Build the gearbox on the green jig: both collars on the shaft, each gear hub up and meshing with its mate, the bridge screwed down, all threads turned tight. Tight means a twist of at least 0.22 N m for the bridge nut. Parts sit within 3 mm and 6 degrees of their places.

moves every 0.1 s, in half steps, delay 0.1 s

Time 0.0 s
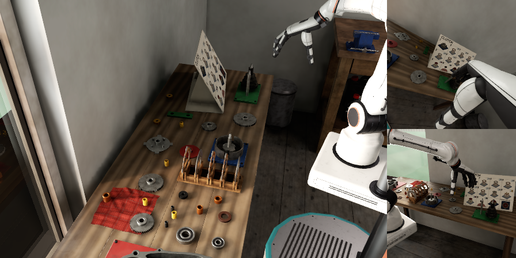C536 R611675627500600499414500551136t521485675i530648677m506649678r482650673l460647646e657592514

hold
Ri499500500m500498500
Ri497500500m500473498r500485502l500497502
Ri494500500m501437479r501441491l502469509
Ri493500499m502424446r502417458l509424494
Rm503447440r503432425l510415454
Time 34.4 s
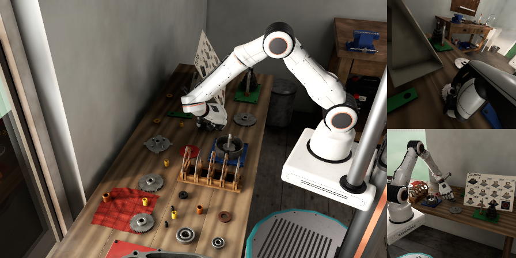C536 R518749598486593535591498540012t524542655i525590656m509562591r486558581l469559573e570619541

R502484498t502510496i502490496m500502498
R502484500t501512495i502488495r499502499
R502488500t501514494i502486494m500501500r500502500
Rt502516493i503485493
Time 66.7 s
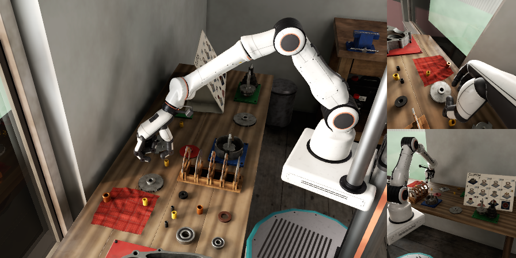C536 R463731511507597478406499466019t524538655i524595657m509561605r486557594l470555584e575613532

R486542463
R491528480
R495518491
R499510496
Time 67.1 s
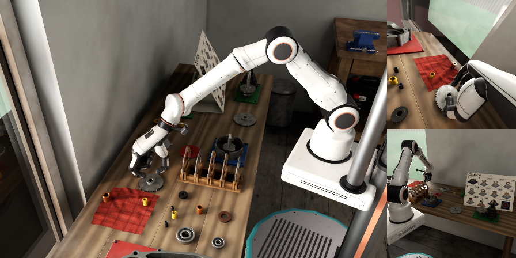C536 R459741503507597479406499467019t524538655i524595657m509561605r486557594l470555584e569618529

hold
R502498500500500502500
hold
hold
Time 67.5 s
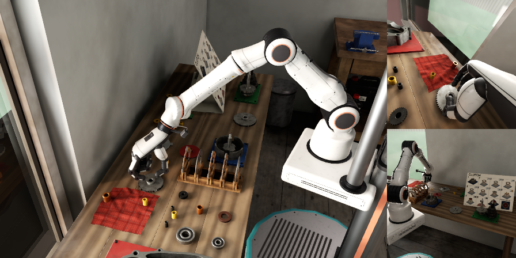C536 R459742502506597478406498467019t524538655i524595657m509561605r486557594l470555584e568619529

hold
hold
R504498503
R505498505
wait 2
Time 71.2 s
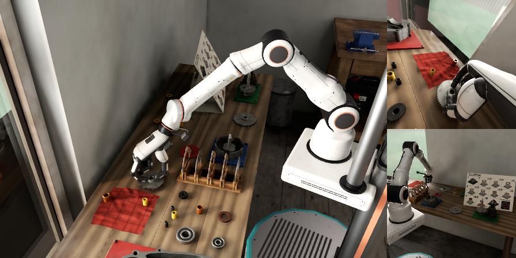C536 R459746503505597478406498467013t524541655i525589656m509562591r486558581l469558573e567621530

R502492500
R505482509
R509468520m500500499r499502499
R515452541500502500500
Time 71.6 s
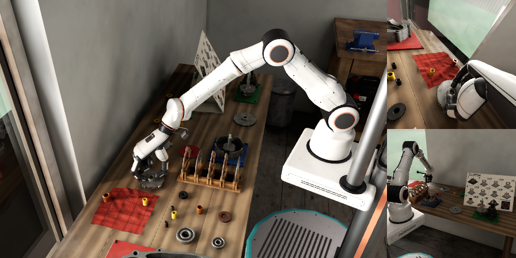C536 R460745505505597478406498467013t524542655i525589657m509564589r486560580l469559572e567620530

R523444559
R526438573
R532438578
R535440581
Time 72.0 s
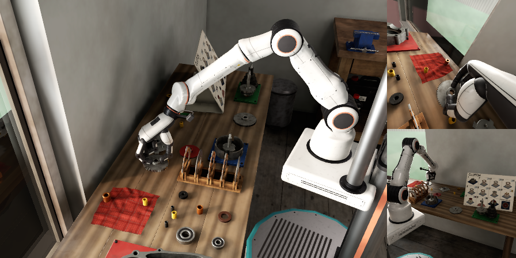C536 R464733518505597478405497468013t525542655i525589657m509564589r485561579l469559572e574614534

R539444584500500498500
R540448586
R545452584500500498500
R549458583500502498500
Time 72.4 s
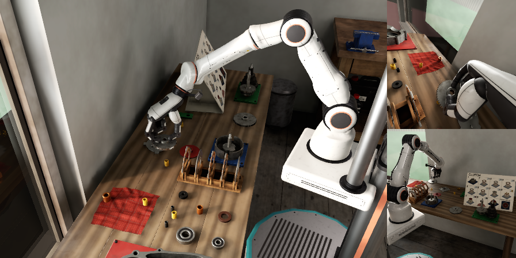C536 R472722536505597478405497469013t525542655i525589657m509564589r485561579l469559572e583608540

R552462588
R557470584
R559474585500500498500
R561478583
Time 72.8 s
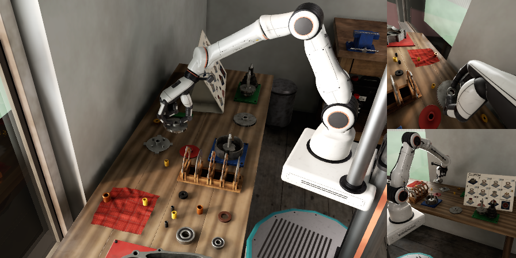C536 R483715554504597478405497470013t525542655i525589657m509564589r485561579l469559572e592604545

R563482582500502498500
R563484582
R565484582
R567484582
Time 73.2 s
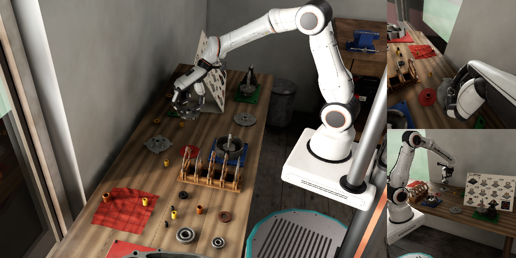C536 R496712572503597477404497471013t525542655i525589657m509564589r485561579l469559572e599601549

R568482580501502496500
R566480580
R562476579
R563474582502500498500
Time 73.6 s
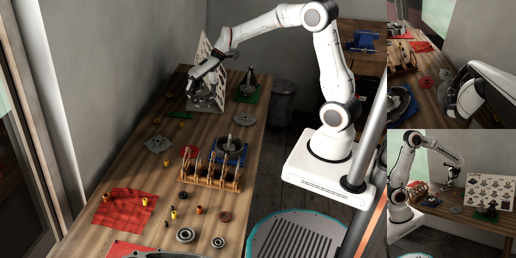C536 R510708590504597477404497473013t525542655i525589657m509564589r485561579l469559572e604601553

R563470582502502498500
R563470582
R562470581
R562472581
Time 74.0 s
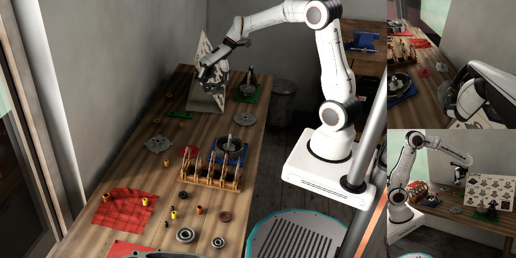C536 R524703608503598478404497474013t525542655i525589657m509564589r485561579l469559572e609601558

R562476581498502498500
R565480582
R568486580
R568492578t503520490i503484493
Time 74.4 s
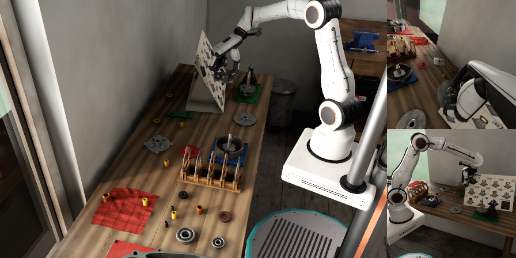C536 R537698626503597477403497475013t525542655i525589657m509564589r485561579l469559572e611603566

R568498578
R568502578
R568506576502502498500
R569512574
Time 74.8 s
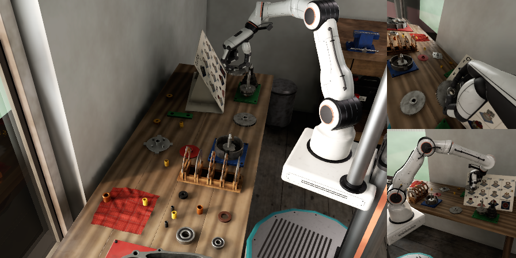C536 R550699641503597477403497475013t525542655i525589657m509564589r485561579l469559572e614609576

R567514570
R562516565500500498500
R556516556
R540514539
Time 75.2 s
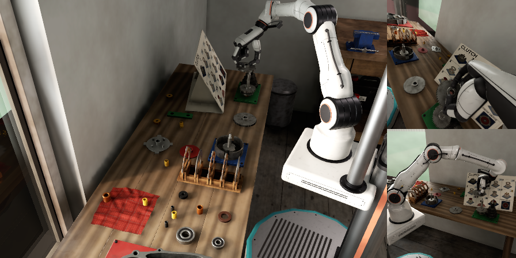C536 R566703659503597477403497476013t525542655i525589657m509564589r485561579l469559572e618617587

R526510525
R514506512
R509504506
R504500501
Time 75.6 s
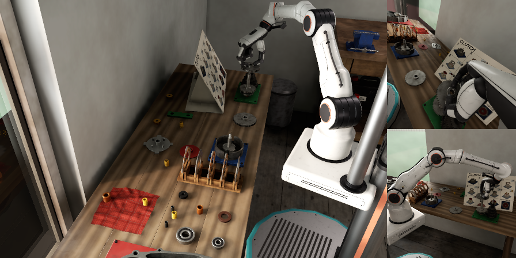C536 R571706664503597477403498476013t525542655i525589657m509564589r485561579l469559572e620622592

hold
hold
hold
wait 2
R499494494
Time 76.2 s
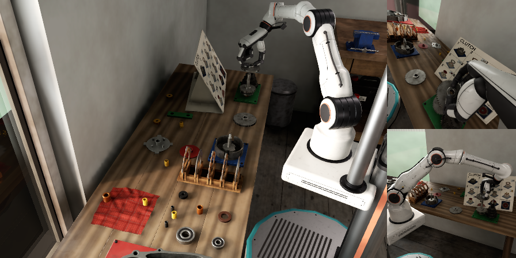C536 R572707665504597478403498476013t525542655i525589657m509564589r485561579l469559572e620623593

R497494493
hold
hold
hold
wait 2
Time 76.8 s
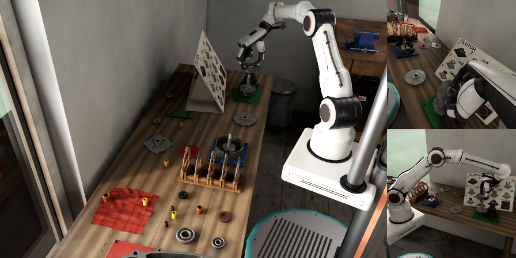C536 R571707664504597478403498476013t525542655i525589657m509564589r485561579l469559572e620622592

hold
R501496496500500498500t501518491i503482490
R500498498501500496500
R498502498501498494500
R500508498499498494500
R500512498
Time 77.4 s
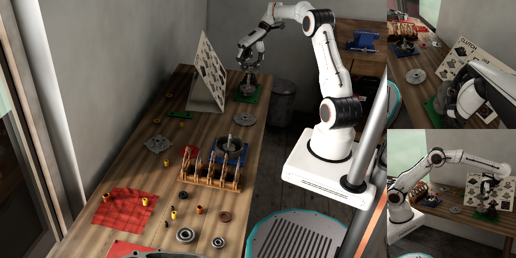C536 R571708664507597478403501475013t524542655i525589657m509564589r485561579l469559572e619623593

R500514498
R501516496
R501516496
R500516498
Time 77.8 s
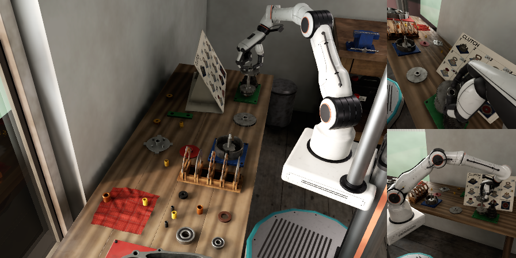C536 R571712664508597477403502475013t524542655i525589657m509564589r485561579l469559572e618624594

R500518498
R500528498
R502542498
R502548498
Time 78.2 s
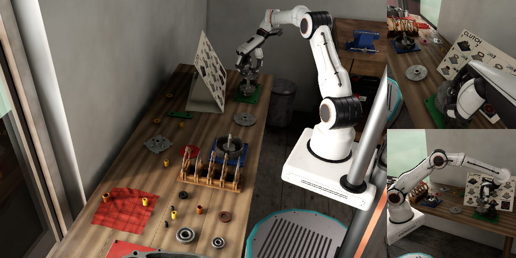C536 R571718664508597477403502475013t524542655i525589657m509564589r485561579l469559572e618626595

R502550498
R502542498
R502528498
R502514498
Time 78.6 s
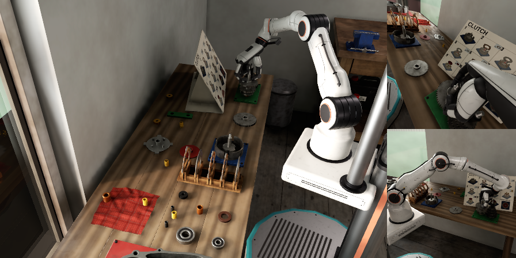C536 R571729664508597477403502475013t524542655i525589657m509564589r485561579l469559572e617630598

R501506496
hold
R500498498
hold
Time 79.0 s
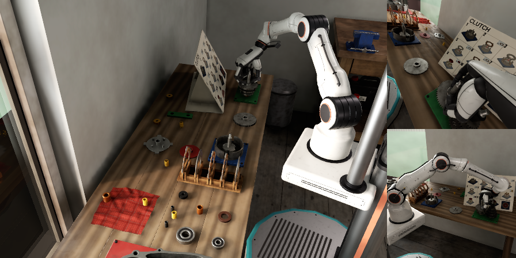C536 R571732664508597477403502475013t524542655i525589657m509564589r485561579l469559572e617630598

hold
hold
R502498498t501510496i502491496
Rt500499500i500499500
Ri500501500
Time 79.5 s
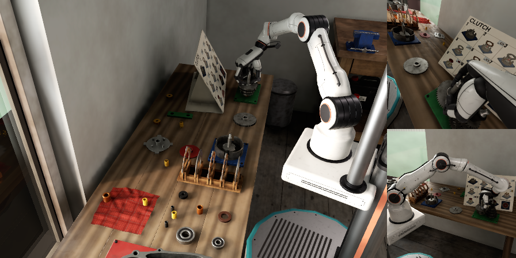C536 R571732664508597477403502475013t524542655i525590657m509564589r485561579l469559572e617630598

R501496496t500498500i500502500
R501496496t500497500i500503500
R501492496t500496500i500503500
R500478498t500498500i499504500m500499506r500498505l501498505
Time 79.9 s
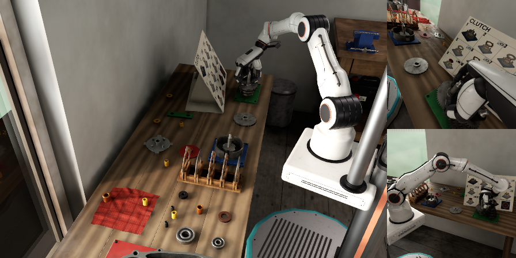C536 R571732664508597477403502475017t524539655i525592657m509564589r485561579l469559572e617630598

R500460498m500499508l500498504
R501436496m500501510r501496506l501498508
R501414496m500500509r500498507
R501410494m500499507r500499506l501500503
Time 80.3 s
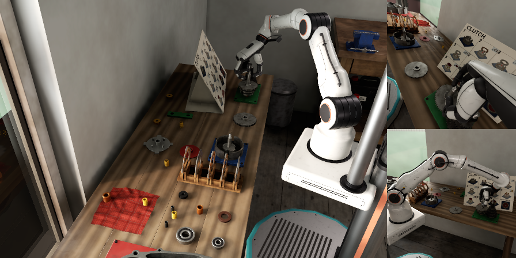C536 R571721664508597478403502475020t524538655i524595657m509563599r486557586l469556579e618627596

R500420488m500499505r500501505l500500502
R497432469500500502500r500500503l500500502
R493446446r500500503l500500502
R490476427500502502500l501500502
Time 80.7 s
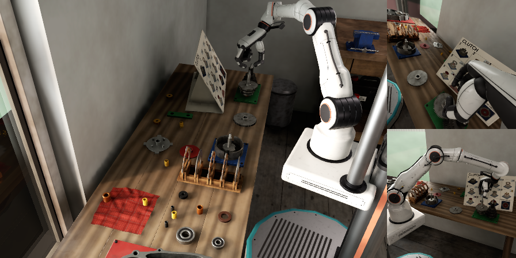C536 R570705660507597478403501475019t524538655i524596657m509562605r486557592l469556582e619620590

R487504417
R488532415498500502500l501499501
R487548421l500499501
R488560425500500502500
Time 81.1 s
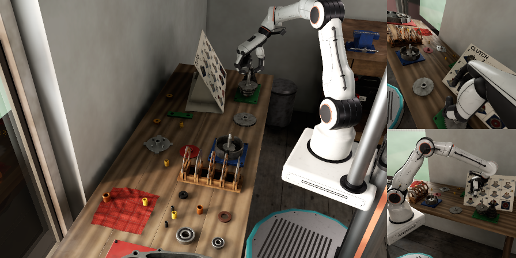C536 R568708642506597478403500476019t524538655i524596657m509562605r486557594l470556584e620609577

R491560430
R491564430500500502500
R489566431
R489568433
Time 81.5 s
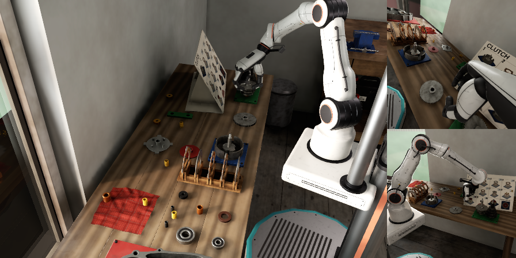C536 R565722627505597478403500476019t524538655i524596657m509562605r486557594l469555584e619605571

R490566438
R493560444
R494556450
R494542464
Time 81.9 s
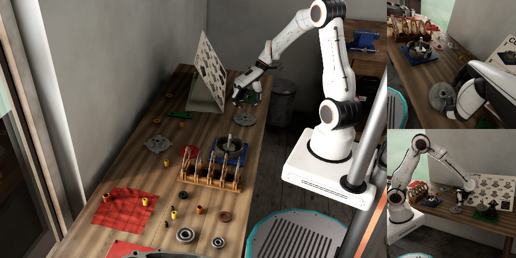C536 R563737614505597478403500476019t524538655i524596657m509562605r486557594l469555584e617604570

R497524479
R500514488
R501510492500500502500
hold
